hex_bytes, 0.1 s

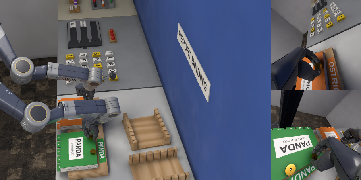R -194 1193 1333, 0 100 0, -74 0 67, 15, tips 15 30 124, 23 60 125, 4 60 125, -10 43 56, -22 42 51. L -231 1194 1590, -5 100 -1, 47 1 -88, 16, tips 15 -31 124, 23 -62 125, 7 -62 125, -10 -43 56, -22 -42 51. Base. Camera 2135, 0 58 81, 100 0 0

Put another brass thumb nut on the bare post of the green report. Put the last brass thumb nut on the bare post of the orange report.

7FF803817800800800FFA800800800800800800800800800800800800800800800800800815800800800FE7800800800800800800800800800800800800800800800800800800
